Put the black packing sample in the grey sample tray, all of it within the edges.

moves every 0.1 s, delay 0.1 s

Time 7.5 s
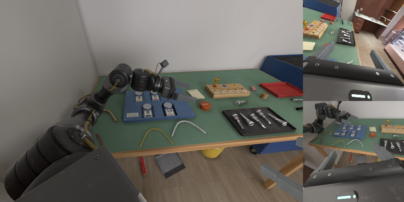C537 R568564287463534586589487543110e638529184 L541574362597523494496491400110e428597359

hold
R500499500
R500498500
R500495500e500495500 Le499499498
R500492500e500492500 L500500500e498498496
R500490500e500490500 Le497497494
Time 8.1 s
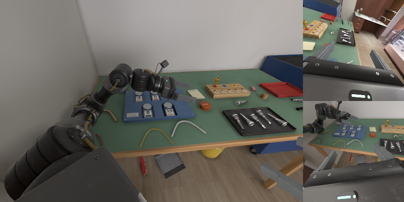C537 R568564287463535586589487543110e638529184 L541575362597523494496491400110e428598359

R500489499e500489500 Le497497494
R500486500e500486500 Le497496493
R500483500e500484500 L500501499e496495492
R500481500e500481500 Le496494490
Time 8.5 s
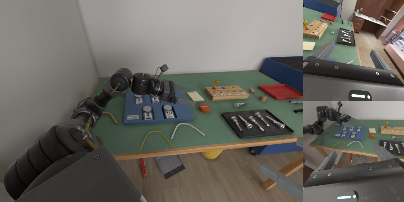C537 R568564287464535586589487543110e638529183 L541580362597523494496491400110e427601356

R500480500e500480500 Le496493489
R500479500e500478500 Le496492489
R500478500e500478500 Le497492489
R500476500e500477500 Le497492489
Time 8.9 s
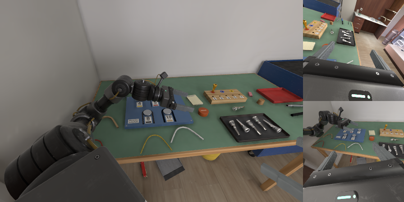C537 R568564288463534586589487543110e638529184 L541588362597523494496491400110e425606353

R500475500e500476499 Le497491488
R500474499e500475499 Le497490488
R500475499e500475500 Le497489488
R500475500e500475500 Le497489488
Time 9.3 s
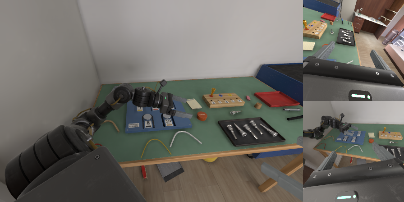C537 R568563287463535586589487543110e638529183 L541596362597523494496491400110e424611348

R500475500e500475500 Le498489488
R500475500e500476500 Le498488488
R500476500e500476500 Le498487488
R500478500e500477501 L500500500e499487488
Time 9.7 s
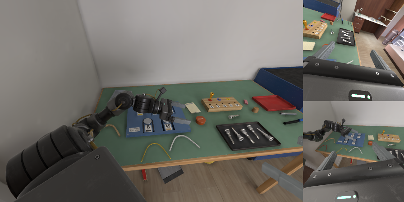C537 R568563287463535586589487543110e638528183 L541606362597523494496491400110e423616344

R500479500e501478501 Le499487489
R500480500e501480501 Le499487490
R499482500e501482501 L500500500e499488491
R499485500e500484500 Le500490493
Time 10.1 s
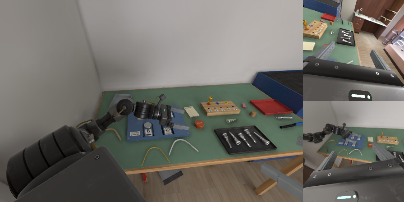C537 R568564288464534586589487543110e638529184 L541615362597523494496491400110e423620339

R500487500e500487500 Le500492494
R500489500e500489499 Le500493495
R500491500e501491499
R500494499 L500499500
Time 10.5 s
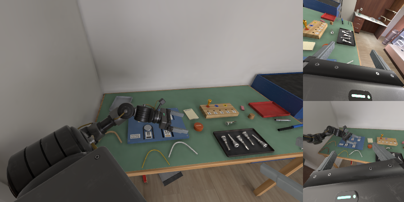C537 R568564288463534586589487543110e638529184 L541620362597523494496491400110e423623337

R500496499
hold
hold
hold
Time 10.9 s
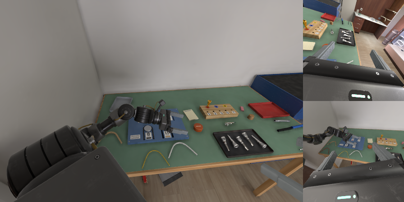C537 R568564287463535586589487543110e638529183 L541622362597523494496491400110e423623336

hold
L501500499
L504500499499499501500
L508501498497498502500e504497504
L512502497495497503500e505494507
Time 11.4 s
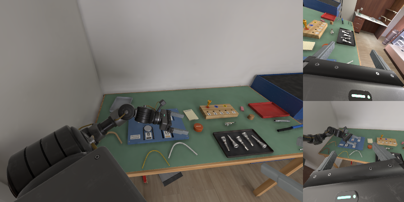C537 R568564287464535586589487543110e638529183 L542622362597524495497490401110e423623336

L515505496494496504500e507493510
L518506495493494505500e510494512
R500500500 L520507494492493506500e511492515
L521507493490491507500e513490516
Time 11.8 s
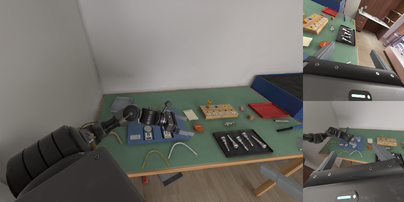C537 R568564287464535586589487543110e638529184 L548624360596529498504482402110e426621340

L521508493489489508500e514488518
L518510493489487508500e514486518
L515511493488485507500e513484519
L511513494487483507500e513483519
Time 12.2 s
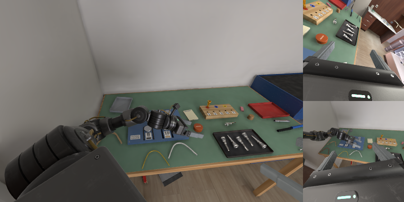C537 R568564287464535586589487543110e638529184 L556628357592539507521469407110e431617346

L506514496487481507500e513481520
L501515499488479506500e512480519
L494516501488476505500e511478519
L487516504488475504500e509477518
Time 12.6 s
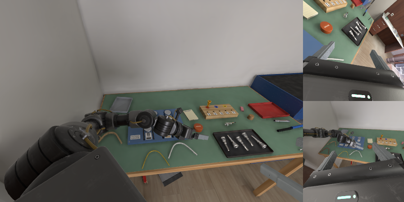C537 R568564287464535586589487543110e638529184 L558633356584549523546457422110e436610354

L480516507489473503500e508476517
L475515510490472502500e507476515
L469514512492472501500e506477512
L465513514493472501500e504477513
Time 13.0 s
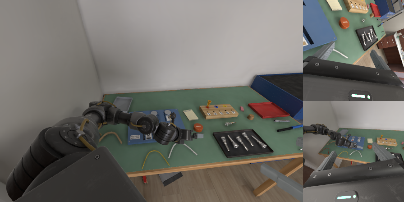C537 R568564287464534586589487543110e638529184 L550639359570557543571450451110e439602360

L461511515495472500500e503478511
L459508516496472499500e502480511
L458507515497474498500e500482508
L459505514499476498500e499483507
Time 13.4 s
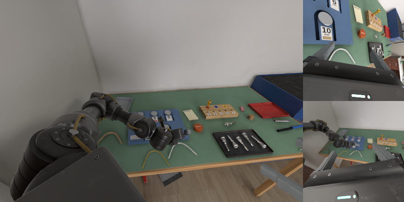C537 R568564287464534586589487543110e638529184 L535643365551560562583446484110e440593364

L461504512500478498500e498486506
L464502511500481498500e498488504
L469500509501484498500e498490503
L475500507501487498500e498492502
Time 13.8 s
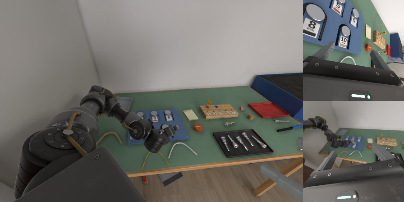C537 R568564287463535586589487543110e638529184 L521644370534559574582444508110e439586367

L482500504501490499500e500495502
L489500502501494500500
L495500501
L499500500500499500500
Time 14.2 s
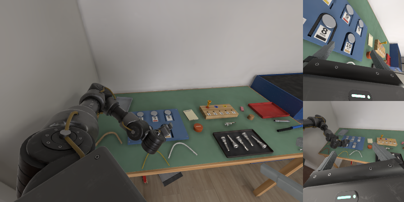C537 R568564287464535586589487543110e638529184 L514644372525557578580442517110e439584367

hold
hold
hold
hold
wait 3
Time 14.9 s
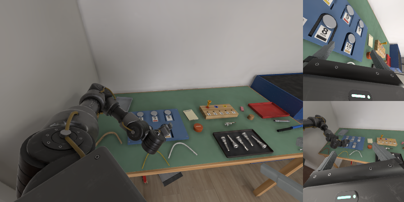C537 R568564287463534586589487543110e638529184 L514644372525557578580442517110e439584367

L500511504
L500523509500501500500
L500528511
L500525509
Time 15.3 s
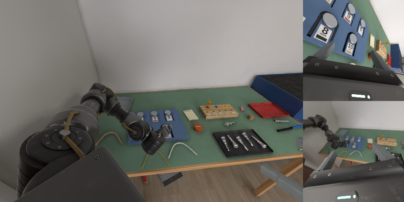C537 R568564287464534586589487543110e638529184 L514649374526557578580442516110e440584368

L500520505
L500516503
L499510502
L499506501
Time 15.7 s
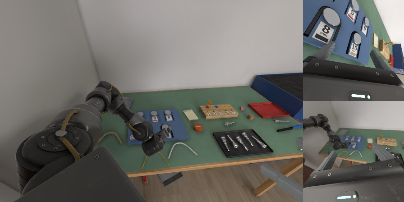C537 R568564287464535586589487543110e638529184 L514656376526557578580442516110e446582369

L498504502
L498504504
L498503505
L499502505
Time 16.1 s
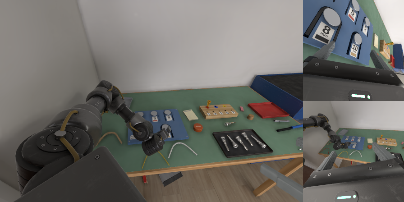C537 R568564288463534587589487543110e638529184 L514657377526557578580442516109e447582370

L499502506
L500501507
L500501507
L500500507
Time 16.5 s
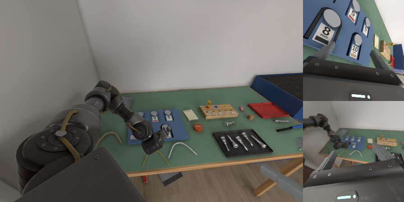C537 R568564288463534587589487543110e638529184 L514657378525558577580442517109e445582370

L500500508
L500500509
L500500510
L499500510
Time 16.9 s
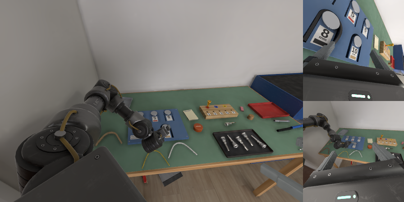C537 R568564288463534587589487543110e638529184 L513657380525558578580442517110e445581370

L499500512
L499500513
L499500514
L499501515
